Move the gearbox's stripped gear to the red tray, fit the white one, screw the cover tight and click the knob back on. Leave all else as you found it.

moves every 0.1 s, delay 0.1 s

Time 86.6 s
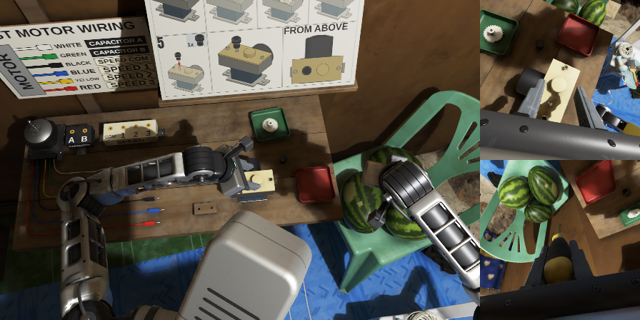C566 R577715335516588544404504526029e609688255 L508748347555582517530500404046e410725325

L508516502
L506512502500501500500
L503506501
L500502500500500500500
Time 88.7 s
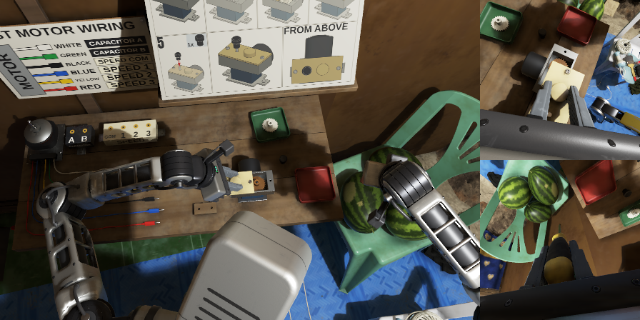C566 R577715335515588544404504526029e609688255 L495743341555582517529500404026e400723322

L463513485
L470524488
L482535493
L493542497
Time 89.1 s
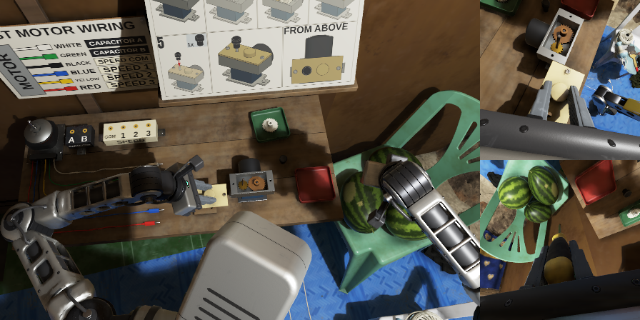C566 R577715335515588544404504526029e609689255 L480751336555582517529500404026e384724310

L499542499
L500535500
L500522500
L500512499
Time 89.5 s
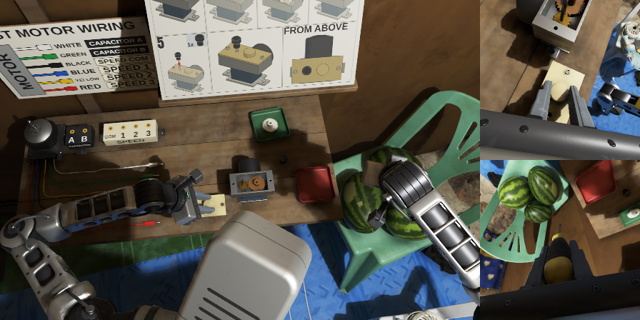C566 R577715335516588544404504526029e609688255 L479767335555582516529500404026e381730305

hold
hold
L500501500500500500510
L500501500500500500507
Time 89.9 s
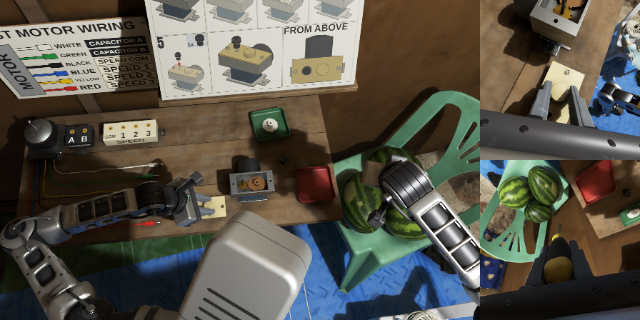C566 R577715335516588544404504526029e609688255 L479769335555582517529500404027e381731304

hold
hold
L500498500
L498491500
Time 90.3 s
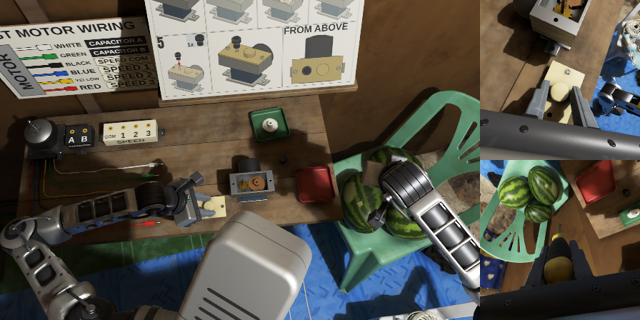C566 R577715335516588544404504526029e609688255 L479769335555582517529500404033e381731304

L497481500
L500470500
L506462501
L516457504
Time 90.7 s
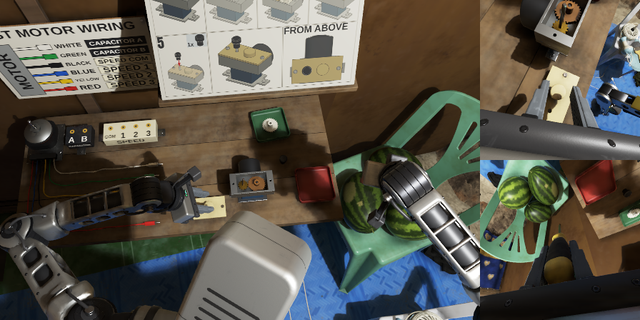C566 R577715335516588544404504526029e609688255 L479759335555582517529500404033e380728305

L526457508500501500500
L536465515500502500500
L542477521500503500500
L541494521500503500500e540495523
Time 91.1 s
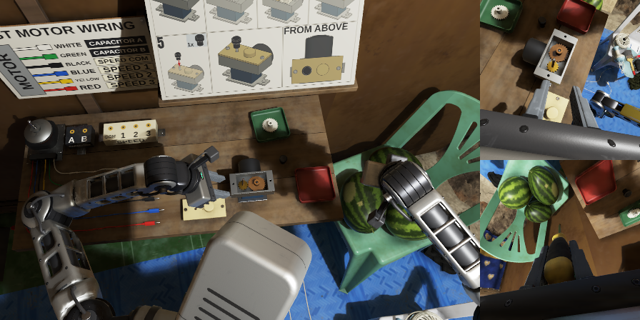C566 R577715335516588544404504526029e609688255 L492742340555582516527500404033e393725317

L535507517500502500500
L524514511
L514516506
L506511502
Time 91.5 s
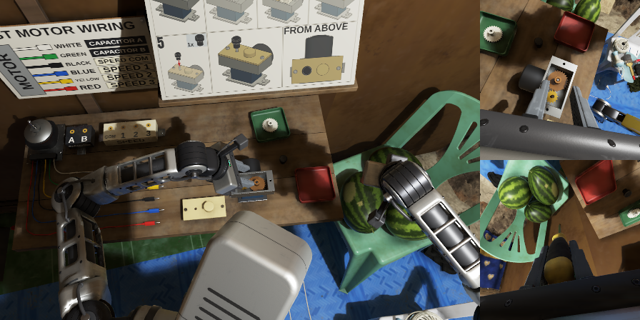C566 R577715335516588544404504526029e609688255 L505745346555582514524500403033e408724324

hold
L500501500
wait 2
L500500500
L501502500500500500490
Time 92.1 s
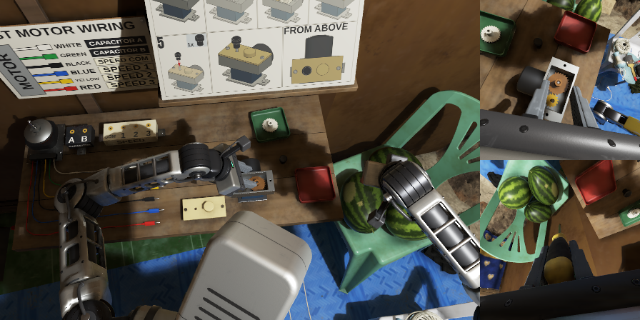C566 R577715335516588544404504526029e609688255 L506747346556582514525500403033e409726324

L503505501
L504508501
L505510501
L505511501
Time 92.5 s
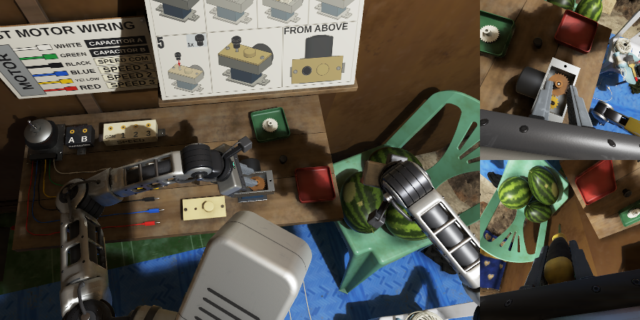C566 R577715335516588544404504526029e609688255 L507749347556582514525500403023e410727324

L505512502
L505512502
L505511501
L504510501
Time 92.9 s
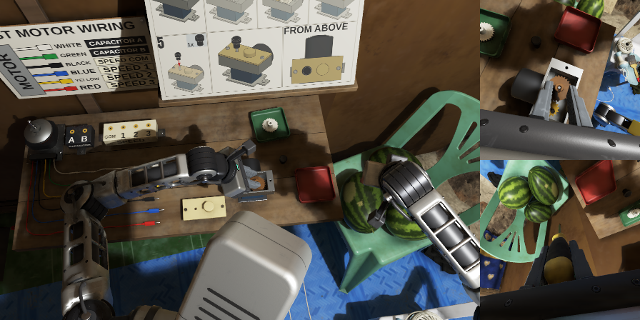C566 R577715335516588544404504526029e609688255 L510754347556582514524500403023e411729324

L504509501
L503506501
hold
hold
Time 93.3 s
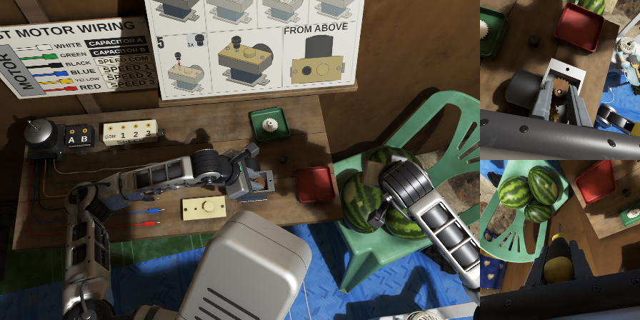C566 R577715335516588544404504526029e609688255 L511758348556582514524500403023e413731324

hold
L500500500500500500477
hold
hold
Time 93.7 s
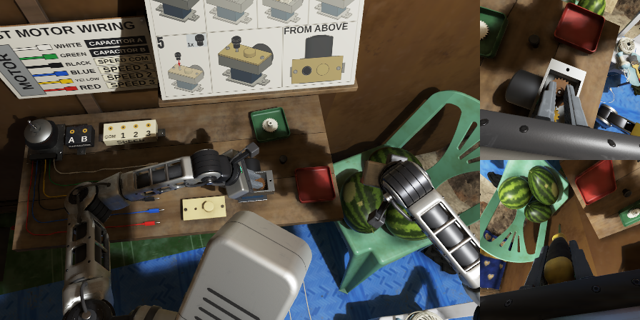C566 R577715335516588544404504526029e609688255 L511758348556582514524500403014e413731324

hold
L500497500
L500493500
L500485500
L500477500
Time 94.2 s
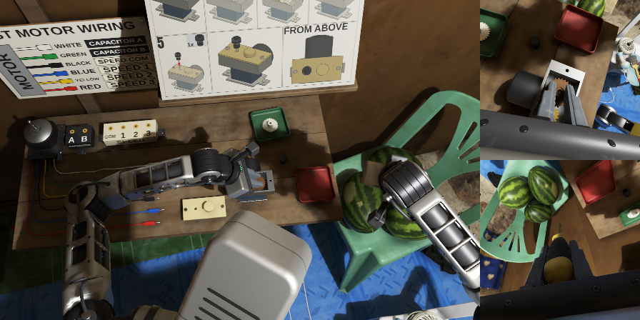C566 R577715335516588544404504526029e609688255 L511756348556582514524500403014e413730324

L511478501500502500500
L530487502500504500500
L544498504500505500500
L550506505500505500500
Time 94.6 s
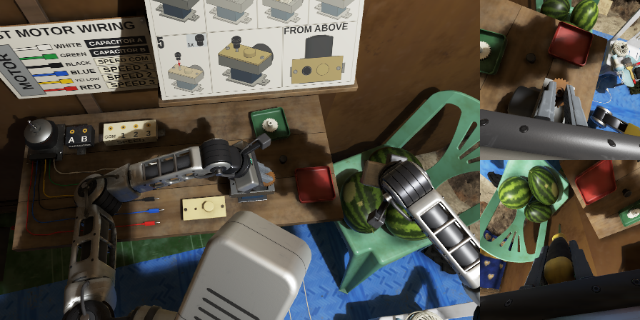C566 R577715335516588544404504526029e609688255 L520749348556582511521500402014e419726327

L553509505501505500500
L554510505501506500500
L549514505501505499500
L539520504500504499500
